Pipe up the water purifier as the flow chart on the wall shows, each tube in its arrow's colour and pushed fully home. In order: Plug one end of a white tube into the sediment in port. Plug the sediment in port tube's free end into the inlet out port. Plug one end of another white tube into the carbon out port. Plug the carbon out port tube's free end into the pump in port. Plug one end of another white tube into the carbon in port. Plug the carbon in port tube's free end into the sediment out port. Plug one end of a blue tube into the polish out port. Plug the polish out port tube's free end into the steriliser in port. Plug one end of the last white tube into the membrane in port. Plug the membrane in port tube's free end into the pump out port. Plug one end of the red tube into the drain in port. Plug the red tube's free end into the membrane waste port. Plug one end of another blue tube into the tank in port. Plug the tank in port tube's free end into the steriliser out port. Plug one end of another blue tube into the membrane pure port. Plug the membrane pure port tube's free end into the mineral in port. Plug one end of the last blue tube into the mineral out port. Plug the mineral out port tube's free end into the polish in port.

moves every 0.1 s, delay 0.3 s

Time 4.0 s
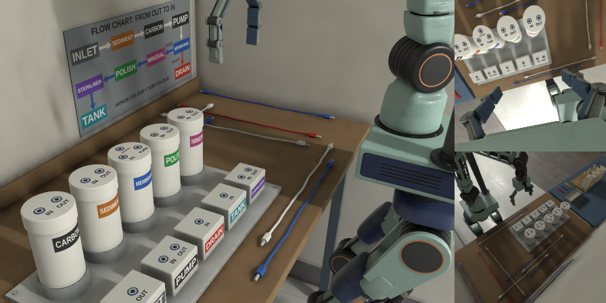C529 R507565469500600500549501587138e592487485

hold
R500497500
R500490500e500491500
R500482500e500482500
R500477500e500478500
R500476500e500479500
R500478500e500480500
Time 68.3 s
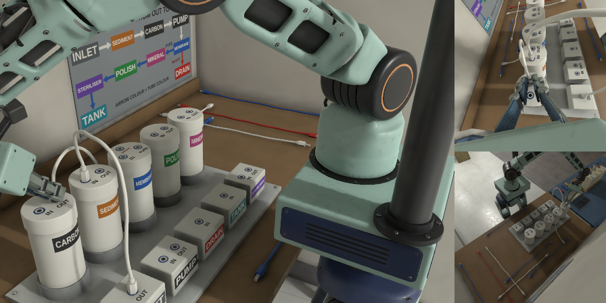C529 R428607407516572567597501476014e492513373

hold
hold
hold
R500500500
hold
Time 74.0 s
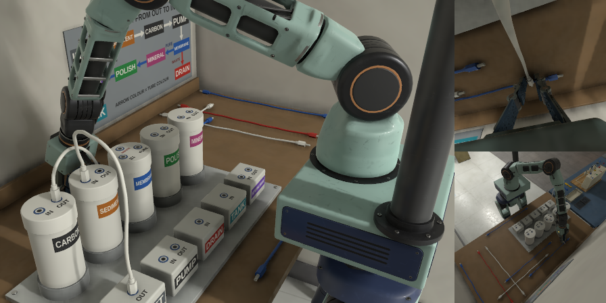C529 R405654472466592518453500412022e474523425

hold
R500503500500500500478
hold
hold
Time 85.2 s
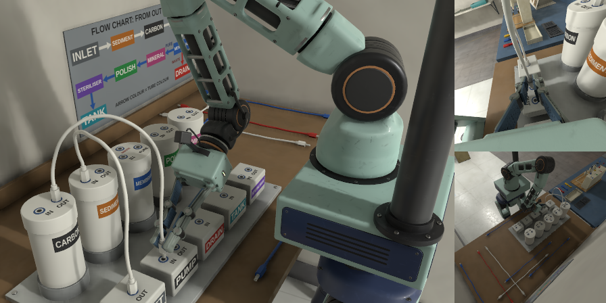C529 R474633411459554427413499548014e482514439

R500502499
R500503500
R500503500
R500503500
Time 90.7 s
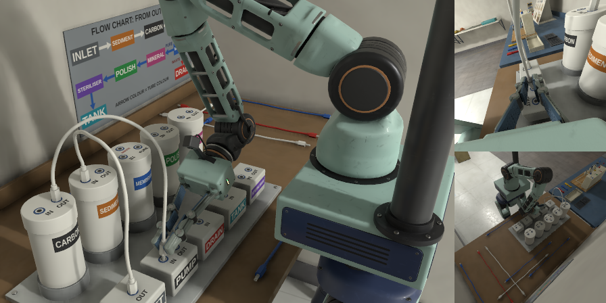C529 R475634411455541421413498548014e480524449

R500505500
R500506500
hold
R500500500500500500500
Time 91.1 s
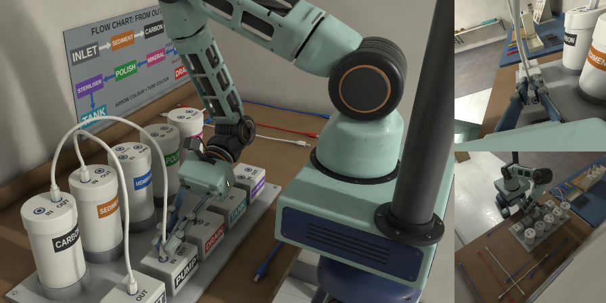C529 R475635411455541421413498548014e480525450

hold
hold
hold
hold
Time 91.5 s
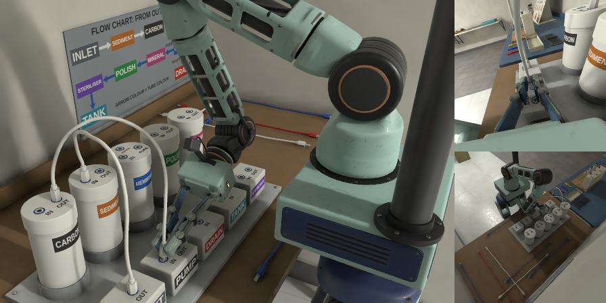C529 R475636411455541421413497549014e480526450

hold
R500500500501500500500
R501502499501500499500
R501505499501500499500
R501507500501500499500
R501509500502500498500
R502511500
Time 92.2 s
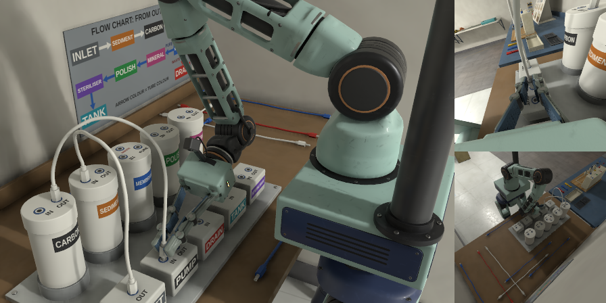C529 R475636411455542421413497549014e480525450

R502513500
R503515500503499497500
R503517500504499496500
R499501500500500500500
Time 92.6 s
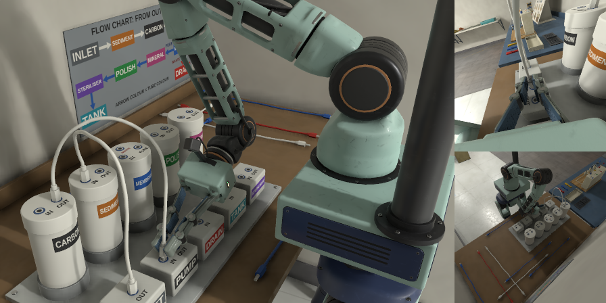C529 R475636411454541421413497549014e480525450

hold
hold
hold
hold
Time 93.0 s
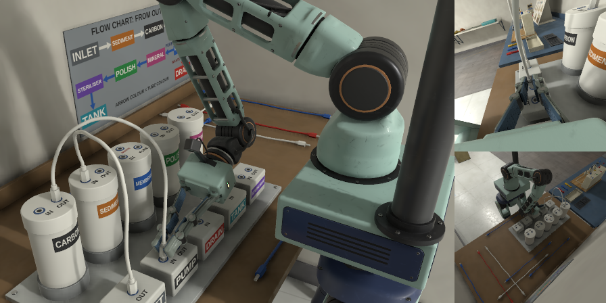C529 R475636411454540421413497549014e480526451

hold
R500500500
R501499500
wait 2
R500500500
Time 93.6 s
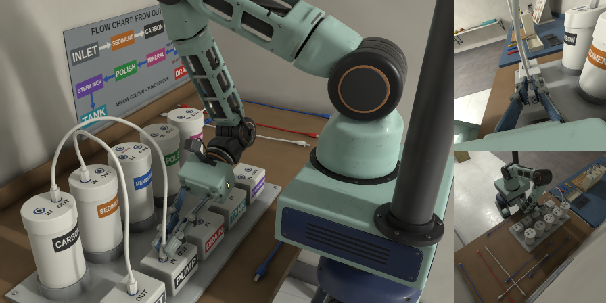C529 R475636411454541421413497549014e480526451

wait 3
R500500500500500500510
R500500500500500500508
hold
hold
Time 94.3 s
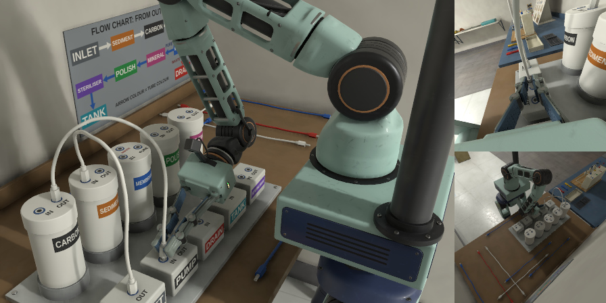C529 R475636411454541421413497549014e480526451

R500500500501500499500
R501499500505500497500
R501498500510500495500
R501498500512501493500
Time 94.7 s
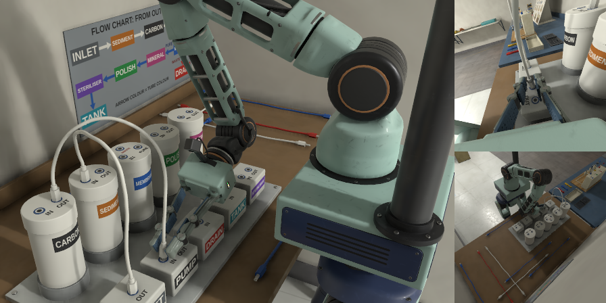C529 R475636411454541421413497549022e480526451

R500498501513501493500
R500499500512500493500
R500499500509500495500
R499499500505500497500
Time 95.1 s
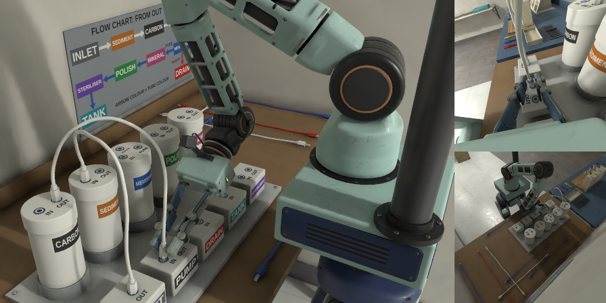C529 R475635411457553427413497549022e482516443

R500500501
hold
hold
R500500500500500500478
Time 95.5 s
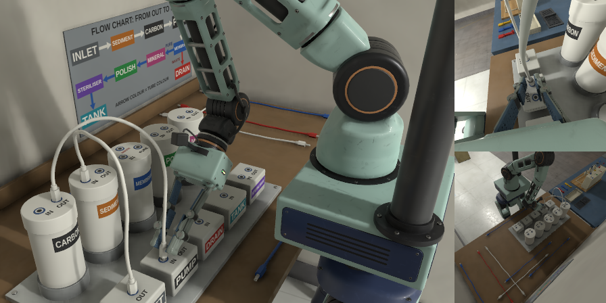C529 R475635411461565435413497549022e486506434

hold
hold
hold
hold
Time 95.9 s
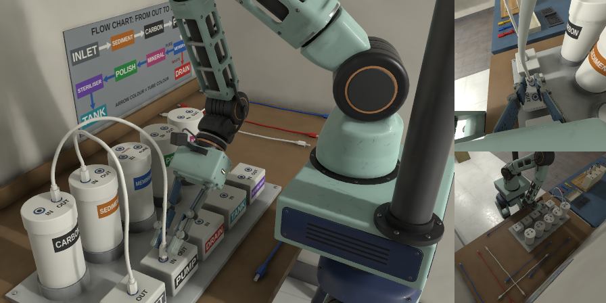C529 R475635411461566435413497549021e486506433

hold
hold
hold
R500501500
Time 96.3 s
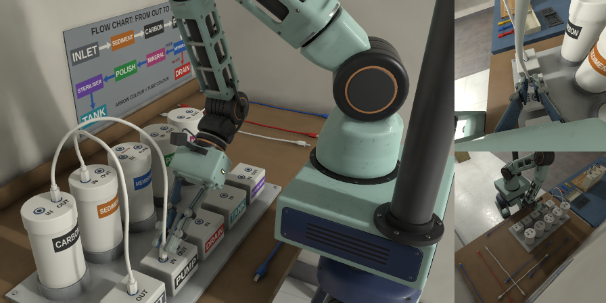C529 R475635411461566435413497549014e486506433

R501503499
R501505499
R501507499
R502510499501500499500
R502512499502500498500
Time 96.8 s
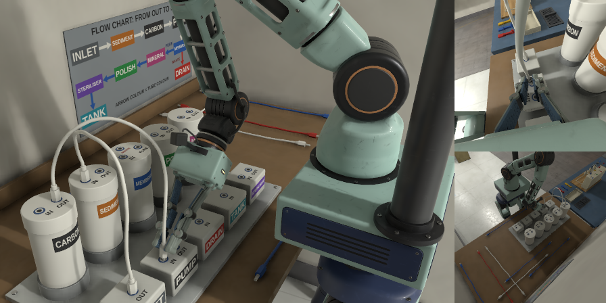C529 R475635411461565435413497549014e486506434

R502514499
R502516499503499496500
R503517500
R504516500504500496500e493507492
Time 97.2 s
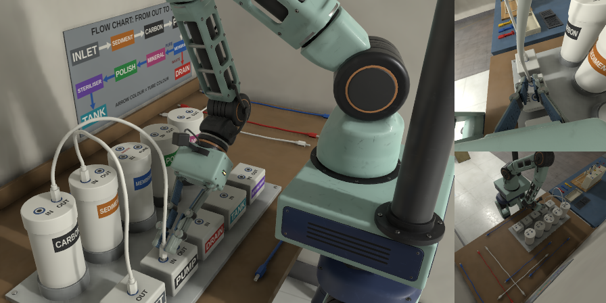C529 R475635411460564434413496549014e485507435

R505514501e493507493
R505516501
R499501500500500500500
hold
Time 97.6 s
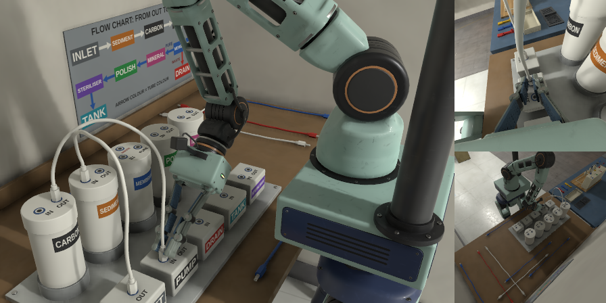C529 R474637411461565435413497549014e484509434

hold
hold
hold
hold
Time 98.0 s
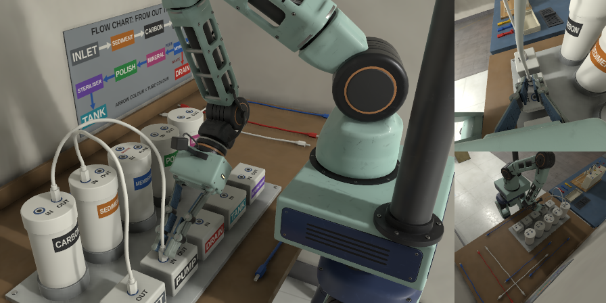C529 R474637411460564435413497549014e484509434

hold
R500500500
R501499500
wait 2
R501499500500500500512
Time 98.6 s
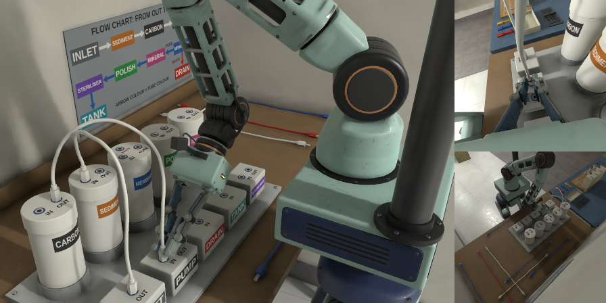C529 R474637411460565435413497549014e484509434

hold
hold
hold
R503499505
R508495513
